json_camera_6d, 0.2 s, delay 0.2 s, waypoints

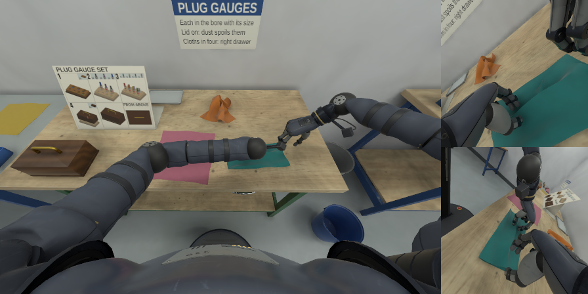R 297 -13 631, 0 58 81, -100 3 -2, 36, tips 15 21 124, 24 73 125, 6 73 125, -10 40 66, -21 39 60. L 116 32 686, 0 58 81, 8 81 -58, 17, tips 15 -32 124, 24 -64 125, 6 -64 125, -10 -40 66, -21 -39 59. Base. Head 0 54. Camera 1493, 0 -58 -81
{"right": {"position": [0.297, -0.013, 0.631], "rotation": [0.035, 0.812, -0.583, -0.999, 0.026, -0.024], "gripper": 0.036, "thumb": [0.015, 0.021, 0.124], "index": [0.024, 0.073, 0.125], "middle": [0.006, 0.073, 0.125], "ring": [-0.010, 0.040, 0.066], "little": [-0.021, 0.039, 0.060]}, "left": {"position": [0.116, 0.032, 0.686], "rotation": [0.996, -0.070, 0.046, 0.084, 0.811, -0.579], "gripper": 0.017, "thumb": [0.015, -0.032, 0.124], "index": [0.024, -0.064, 0.125], "middle": [0.006, -0.064, 0.125], "ring": [-0.010, -0.040, 0.066], "little": [-0.021, -0.039, 0.059]}, "base": [0.000, 0.000, 0.000], "head": [0.002, 0.949]}

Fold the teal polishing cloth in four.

{"right": {"position": [0.297, -0.013, 0.631], "rotation": [0.035, 0.812, -0.583, -0.999, 0.026, -0.024], "gripper": 0.036, "thumb": [0.015, 0.022, 0.124], "index": [0.024, 0.072, 0.125], "middle": [0.006, 0.073, 0.125], "ring": [-0.010, 0.041, 0.065], "little": [-0.021, 0.039, 0.059]}, "left": {"position": [0.116, 0.032, 0.686], "rotation": [0.996, -0.070, 0.046, 0.084, 0.811, -0.579], "gripper": 0.016, "thumb": [0.015, -0.031, 0.124], "index": [0.023, -0.063, 0.125], "middle": [0.006, -0.062, 0.124], "ring": [-0.010, -0.040, 0.066], "little": [-0.021, -0.039, 0.060]}, "base": [0.000, 0.000, 0.000], "head": [0.001, 0.949]}
